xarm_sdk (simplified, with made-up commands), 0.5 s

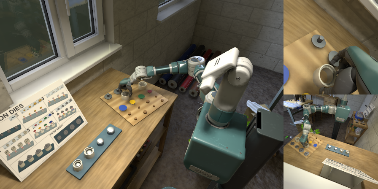R 607 -336 50, 0 0 -100, 100 -9 0, 42, tips 15 7 125, 15 86 126, 7 44 74, -10 40 66, -21 39 59. Base. Camera 118 525 889, 30 -70 -65, -90 -44 6
arm.set_servo_cartesian([607.4, -335.8, 50.1, -179.9, 0.0, 85.0])
arm.set_gripper_position(376)
arm.move_thumb(15.0, 7.3, 124.6)
arm.move_index(14.6, 86.0, 125.7)
arm.move_middle(6.6, 43.7, 74.3)
arm.move_ring(-10.0, 39.9, 66.2)
arm.move_little(-21.1, 39.1, 59.3)
base.move(0.0, 0.0, 0.0)

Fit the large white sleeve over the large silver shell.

arm.set_servo_cartesian([607.0, -335.4, 40.2, -180.0, 0.0, 85.0])
arm.set_gripper_position(293)
arm.move_thumb(15.0, 13.6, 124.6)
arm.move_index(14.7, 78.6, 125.7)
arm.move_middle(6.6, 43.7, 73.7)
arm.move_ring(-10.1, 40.1, 65.6)
arm.move_little(-20.7, 39.1, 59.3)
base.move(0.0, -0.1, 0.0)
